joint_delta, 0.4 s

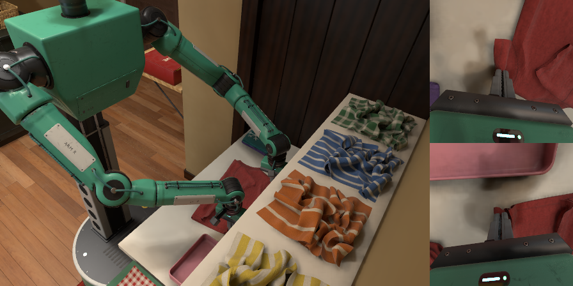R joints 45 -6 -69 50 37 -74 136, 608 91 810, 8 1 -100, -99 -13 -8, 3. L joints 33 37 -45 74 46 -77 -60, 620 363 834, 8 2 -100, -99 -13 -8, 2. Torso joints 824. Base. Camera 950 -490 1812, -45 60 -66, 78 62 3

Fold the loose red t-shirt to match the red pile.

R485530489577468494541502 L459547512611484499554503 B500500500
